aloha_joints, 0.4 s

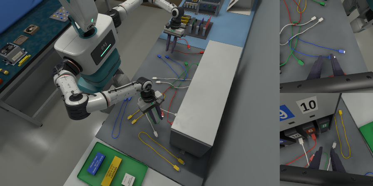R joints 112 29 -119 99 85 -72 100, 542 -177 99, 31 -18 -93, -50 -86 0, 30. L joints 92 80 -95 104 109 -81 -75, 396 352 86, -4 -34 -94, -99 12 0, 30. Torso joints 321. Base. Camera 712 -481 968, -33 41 -85, 88 46 -13
[1.602, 1.392, -1.657, 1.807, 1.904, -1.418, -1.315, 0.24, 1.952, 0.500, -2.085, 1.731, 1.483, -1.251, 1.746, 0.24, 0.321, 0.000, 0.000, 0.000]

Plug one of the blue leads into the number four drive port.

[1.584, 1.300, -1.647, 1.709, 1.920, -1.515, -1.606, 0.24, 1.903, 0.549, -2.151, 1.726, 1.443, -1.235, 1.901, 0.24, 0.321, 0.000, 0.000, 0.000]
